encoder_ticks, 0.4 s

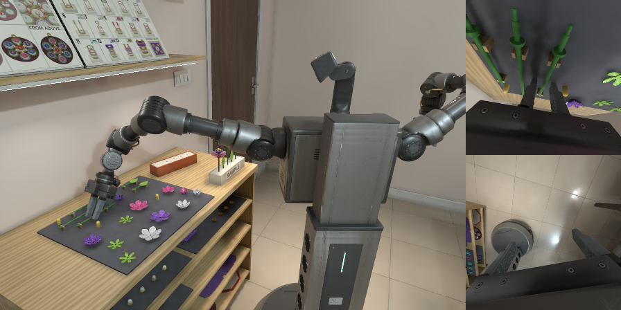R joints -5 128 3 117 -68 32 126, 361 -520 184, 0 0 -100, 0 -100 0, 110. L joints 18 111 -76 73 -62 7 -144, -8 872 28, -51 26 -82, -46 -89 0, 26. Torso joints 600. Base. Camera -932 370 654, 92 -1 -38, -1 -100 1
1992,3502,2087,3384,1271,2408,3487,110,2254,3316,1180,2880,1342,2131,407,26,600,0,0,2048

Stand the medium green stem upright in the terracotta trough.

1992,3502,2087,3384,1271,2408,3487,110,2254,3307,1175,2875,1346,2130,413,26,600,0,0,2048
